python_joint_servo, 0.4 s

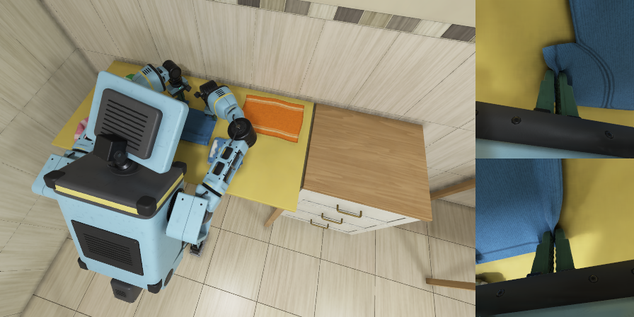R joints 137 19 -109 73 -75 80 -40, 618 -119 834, 1 0 -100, 100 0 1, 5. L joints 129 3 -102 37 103 -87 -89, 688 99 834, -1 -1 -100, -85 53 0, 4. Torso joints 293. Base. Camera -25 -436 1787, 41 12 -90, 27 -96 -1
right.servo_j([2.384, 0.331, -1.897, 1.268, -1.303, 1.395, -0.692])
right.gripper.move(0.005)
left.servo_j([2.254, 0.057, -1.774, 0.640, 1.792, -1.527, -1.557])
left.gripper.move(0.004)
torso.move(0.293)
base.move(0.000, 0.000, 0.000)

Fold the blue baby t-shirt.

right.servo_j([2.388, 0.336, -1.900, 1.283, -1.311, 1.389, -0.682])
right.gripper.move(0.007)
left.servo_j([2.262, 0.075, -1.775, 0.682, 1.787, -1.521, -1.513])
left.gripper.move(0.006)
